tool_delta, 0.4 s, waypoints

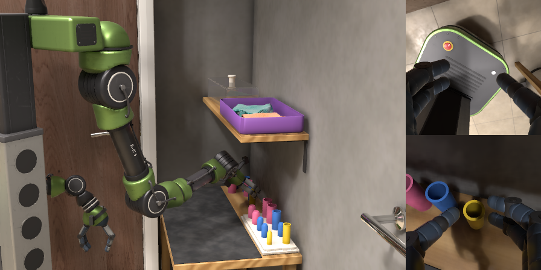R 185 684 1867, 64 67 37, 50 0 -87, 32, tips 0 -25 146, 12 25 146, -12 24 147. L -371 836 1704, 0 100 0, 98 0 -18, 56, tips 0 37 145, 12 -36 147, -12 -36 146. Base. Camera 1480, 0 24 97, 100 0 0

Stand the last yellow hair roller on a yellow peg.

R498500502500500500498t500502500i500498501m500497500 L500500500500500500500i500499500m500500500 B500500500
